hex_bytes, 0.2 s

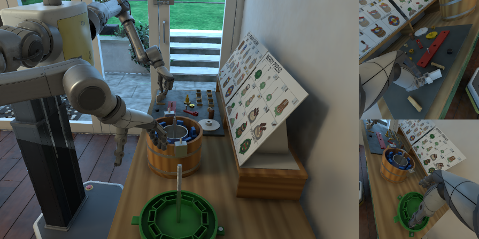R -100 406 543, 0 100 0, 78 0 63, 104, tips 9 -10 133, 25 112 135, 6 113 135, -11 113 131. L -80 611 1377, -10 98 -14, -82 0 57, 0, tips 17 -41 134, 18 -58 135, 7 -47 76, -11 -43 68. Base. Camera 1463, 1 50 87, 100 -2 0

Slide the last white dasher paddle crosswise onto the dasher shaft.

800800800800800800000800800800800800800800800800800800800800800800800800800FFF8008008008008008008007FF7EA8008007F3800800800
